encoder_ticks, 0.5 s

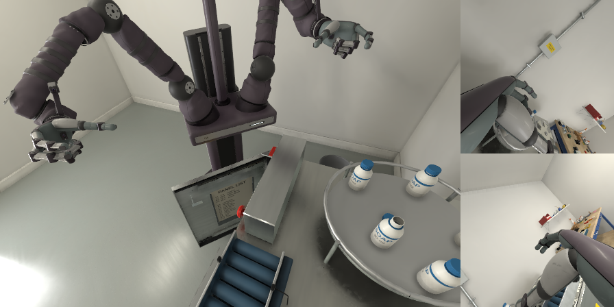R joints 52 6 6 97 94 70 -46, 552 -419 1326, 53 85 -4, 82 -50 28, 104, tips 15 -17 139, 24 101 141, 6 102 141, -9 32 70, -23 31 63. L joints -1 -31 9 136 42 -13 32, 495 216 1375, 78 -63 -8, -63 -78 1, 70, tips 15 18 139, 15 -101 141, 7 -35 80, -9 -32 71, -22 -31 63. Torso joints 588. Camera 968 -219 1574, -70 16 -69, 31 95 -10
2639,2114,2118,3146,3116,2844,1527,104,15,-17,139,24,101,141,6,102,141,-9,32,70,-23,31,63,2032,1690,2152,3592,2522,1903,2414,70,15,18,139,15,-101,141,7,-35,80,-9,-32,71,-22,-31,63,588

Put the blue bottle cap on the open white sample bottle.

2604,2171,2144,3071,3038,2929,1442,61,15,6,140,24,78,141,6,79,141,-9,32,70,-23,31,63,2475,1824,2481,3350,2432,2133,2426,38,15,-7,140,15,-78,141,7,-35,79,-9,-32,71,-23,-31,63,588
